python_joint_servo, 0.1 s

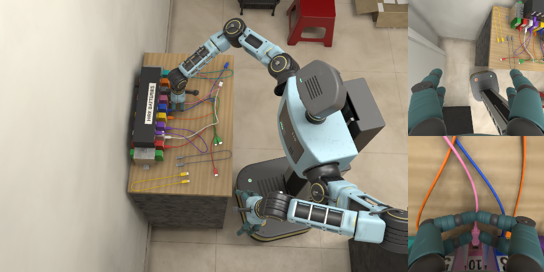R joints 56 68 -80 90 76 -66 -51, 461 -401 814, 5 -1 -100, 26 97 0, 0, tips 19 -6 108, 19 7 108, -19 11 108, -19 -13 107. L joints 24 140 0 139 -35 53 -71, 344 227 1154, 29 -21 -93, -21 -97 15, 112, tips 19 66 131, 19 -66 131, -19 -66 131, -19 66 131. Torso joints 728. Base. Camera 522 477 2435, -8 -39 -92, -97 22 -1
right.servo_j([0.985, 1.194, -1.394, 1.568, 1.320, -1.159, -0.899])
right.gripper.move(0.000)
right.move_thumb(0.019, -0.006, 0.108)
right.move_index(0.019, 0.007, 0.108)
right.move_middle(-0.019, 0.011, 0.108)
right.move_ring(-0.019, -0.013, 0.107)
left.servo_j([0.413, 2.445, 0.007, 2.434, -0.614, 0.929, -1.242])
left.gripper.move(0.112)
left.move_thumb(0.019, 0.066, 0.131)
left.move_index(0.019, -0.066, 0.131)
left.move_middle(-0.019, -0.066, 0.131)
left.move_ring(-0.019, 0.066, 0.131)
torso.move(0.728)
base.move(0.000, 0.000, 0.000)

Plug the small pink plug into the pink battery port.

right.servo_j([0.987, 1.189, -1.393, 1.559, 1.321, -1.162, -0.895])
right.move_thumb(0.019, 0.000, 0.104)
right.move_index(0.019, -0.003, 0.101)
right.move_middle(-0.019, 0.002, 0.102)
right.move_ring(-0.019, -0.003, 0.101)
left.servo_j([0.411, 2.444, 0.008, 2.433, -0.614, 0.929, -1.242])
